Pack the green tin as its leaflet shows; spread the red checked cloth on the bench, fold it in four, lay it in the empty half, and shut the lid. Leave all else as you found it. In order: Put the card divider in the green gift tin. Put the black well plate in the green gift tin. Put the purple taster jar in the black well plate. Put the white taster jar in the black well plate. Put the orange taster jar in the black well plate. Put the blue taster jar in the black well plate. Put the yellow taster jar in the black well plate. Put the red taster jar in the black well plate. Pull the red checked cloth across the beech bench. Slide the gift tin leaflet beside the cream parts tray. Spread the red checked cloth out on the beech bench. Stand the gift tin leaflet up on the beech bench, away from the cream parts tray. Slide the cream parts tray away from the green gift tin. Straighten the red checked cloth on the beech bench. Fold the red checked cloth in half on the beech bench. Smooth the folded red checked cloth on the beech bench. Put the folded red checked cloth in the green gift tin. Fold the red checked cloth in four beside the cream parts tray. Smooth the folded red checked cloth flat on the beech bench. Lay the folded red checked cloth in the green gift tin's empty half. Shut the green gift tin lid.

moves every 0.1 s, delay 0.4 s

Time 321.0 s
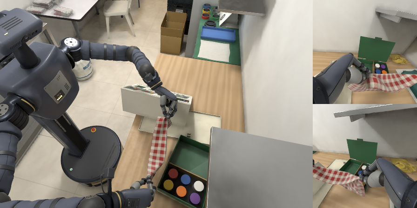C554 R491670291519574564596500471000t516543624i524547625m506549626r489543556l478542551e379648266 L512670360495571429400500506000t512461625i526454624m507448626r490457556l478458551e465668467

hold
hold
hold
hold
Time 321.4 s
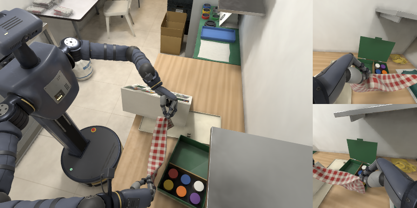C554 R491670291519574564596500472000t516543624i524547625m506549626r489543556l478542551e379648266 L512670360495571429400500506000t512461625i526454624m507448626r490457556l478458551e465668467

hold
L500500500
Re499496500 Le500497501
Re499494500 Le499495502
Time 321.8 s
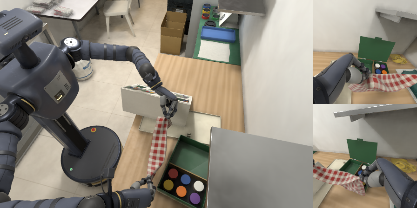C554 R491670291519574564596500472000t516543624i524547625m506549626r489543556l478542551e379648266 L512670360495571429400500506000t512461625i526454624m507448626r490457556l478458551e465668467

Re499494500 Le498495502
R499501500e499494500 Le498496502
Re499492500 Le498495502
R500501500e499491500 L500502500e497493502
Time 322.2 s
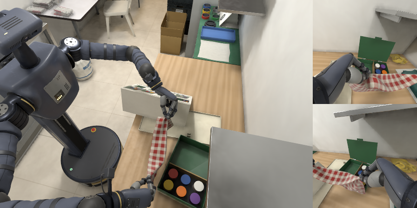C554 R491670291519574564596500472000t516543624i524547625m506549626r489543556l478542551e379648266 L512670360495571429400500506000t512461625i526454624m507448626r490457556l478458551e465668467

Re499489500 Le497492502
Re499488500 Le497492503
Re499489500 L500500501e497491502
Re500488500 Le496490502
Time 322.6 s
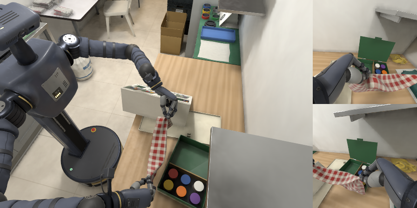C554 R491670291519574564596500472000t516543624i524547625m506549626r489543556l478542551e379645266 L512670360495571429400500506000t512461625i526454624m507448626r490457556l478458551e464665468

Re500487500 Le496490502
Re500487501 Le496490502
Re500488501 Le496490502
Re501488501 Le496490501
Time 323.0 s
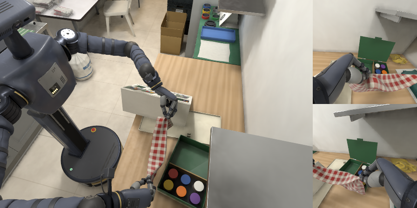C554 R491670291519575564596500472000t516543624i524547625m506549626r489543556l478542551e378640266 L512670360495571429400500507000t512461625i526454624m507448626r490457556l478458551e463662468

Re501488501 Le496490501
Re501488501 Le496489501
Re501488501 Le496489501
Re501488501 Le496490500
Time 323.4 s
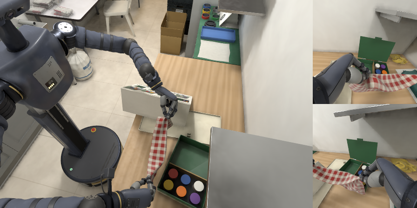C554 R491670291519574564596500472000t516543624i524547625m506549626r489543556l478542551e378634266 L512670360495571429400500507000t512461625i526454624m507448626r490457556l478458551e461657469

Re502489502 Le496490500
Re502489502 Le495489500
R500499500e502488502 Le495488500
Re502488502 Le495488500
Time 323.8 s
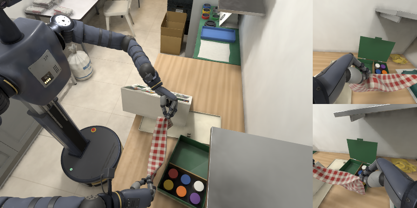C554 R491670291519574564596500472000t516543624i524547625m506549626r489543556l478542551e379629267 L512670360495571429400500507000t512461625i526454624m507448626r490457556l478458551e460652470

Re503488503 Le495488500
Re502489502 Le496489499
Re502492502 L500499500e497491499
Re502494502 Le497494499
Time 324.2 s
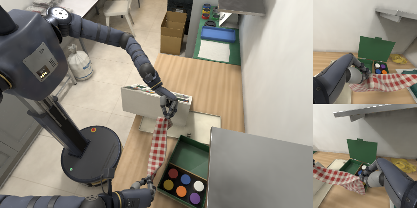C554 R491670291519574564596500472000t516543624i524547625m506549626r489543556l478542551e379624267 L512670360495571429400500507000t512461625i526454624m507448626r490457556l478458551e458648470

hold
R500499500e501496501 Le499495500
Re501497501 L499499500
hold
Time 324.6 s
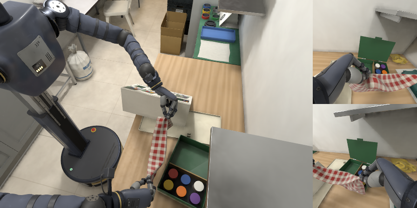C554 R491670291519575564596500472000t516543624i524547625m506549626r489543556l478542551e380620268 L512670360495571429400500506000t512461625i526454624m507448626r490457556l478458551e456643469

hold
hold
hold
hold
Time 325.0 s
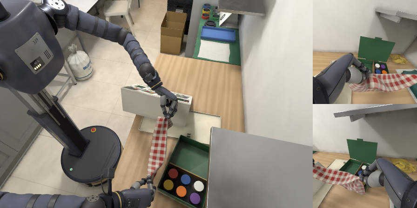C554 R491670291519575564596500472000t516543624i524547625m506549626r489543556l478542551e381618269 L512670360495571429400500506000t512461625i526454624m507448626r490457556l478458551e455641469

hold
R495508499498498500500 L496508498502501499500
R491518498496497500500 L491518495505503498500
R487526497494496500500 L487525493507504498500
R486528496493495500500 L486527492507504497500
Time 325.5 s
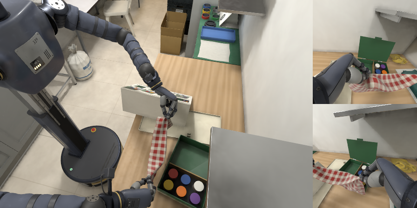C554 R491670291519575564596500472000t516543624i524547625m506549626r489543556l478542551e381618269 L512670360495571429400500506000t512461625i526454624m507448626r490457556l478458551e455641469

R484530497492494500500 L484530492508505497500
R483531499492494500500 L482530494508506497500
R481532501492495500500e492505500 L481531498508506497500e496506496
R479532504492495500500 L479532501509505497500e495507498
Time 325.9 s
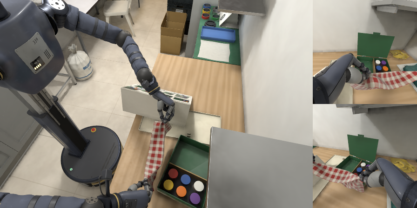C554 R487678290516579560597498476000t516543624i524547625m506549626r489543556l478542551e379621269 L508678358494576435401502511000t512461625i526454624m507448626r490457556l478458551e454643467

R478532505491494500500 L477532503509505497500e494509499
R477533506491494501500 L476532503509506497500e493510499
R477532506491494500500 L477532504509506497500e493509499
R477533506492494500500 L476533504509506497500e492510498
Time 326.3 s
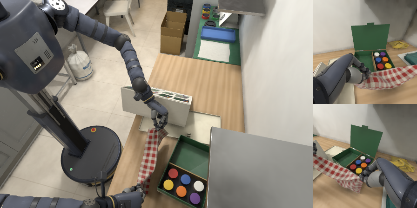C554 R479692289511585551599496485000t516543624i525547625m506549626r489543556l478542551e376624269 L500692357493583445402505520000t512461625i526454624m507448626r490457556l478458551e453646464

R477533506492494500500 L476533504508506497500e492510497
R477533506491494500500 L476533503508506497500
R477533506491494500500 L477533503509505497500
R477533507492494500500 L476534504509505497500
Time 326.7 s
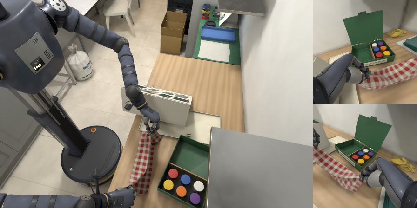C554 R469706291507591540600494494000t516543624i525547625m506549626r489543556l478542551e372627269 L490706359493590458404506528000t512461625i526454624m507448626r490457556l478458551e450650464

R476533507492494501500 L476533504509506497500
R477533506492494501500 L476533504509506497500e492509492
R477531506492495500500 L476531503508505497500
R476529506493496500500 L476528504507504498500
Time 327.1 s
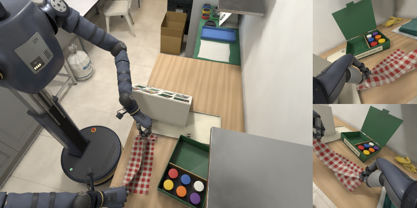C554 R459721293504596529600495504000t516543624i525547625m506549626r489543556l478542551e369631270 L480721360494595470407506537000t512461625i526454624m507448626r490457556l478458551e446655462

R475524506496497500500 L475524505505503499500
R475520506497498500500e499499499 L475520506502502499500
R477515505e497499498 L477515506501501499500
R482510505e491505500 L481511505
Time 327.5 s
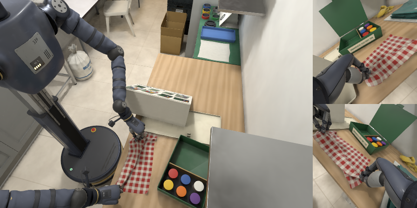C554 R449735295502598518599496512000t516543624i525548625m506549626r489543556l478542551e368634271 L470735362496598482411504545000t512461625i526454624m507448626r490457556l478458551e442660458

R489507503e490506501 L489506502
R497502501500500500500e497502500
hold
hold
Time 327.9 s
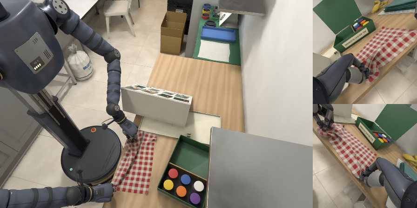C554 R439742297501599515599497515000t516543624i525548625m506549626r489543556l478542551e367635271 L460742365497599486412504547000t512461625i526454624m507448626r490457556l478458551e436665458

L501500501
hold
L500500501
hold
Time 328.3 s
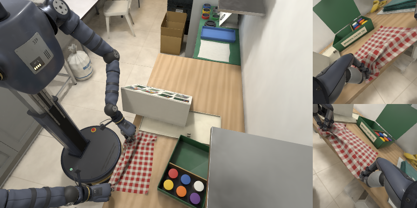C554 R438744298501599515599497515000t516543624i525548625m506549626r489543556l478542551e364636272 L458744365497599486412504547000t512461625i526454624m507448626r490457556l478458551e434666459

hold
hold
R496500501501500500500 L494500503499500501500
R493500502502500500500 L487500506498500501500
R491500502503500500500 L483501507497500501500
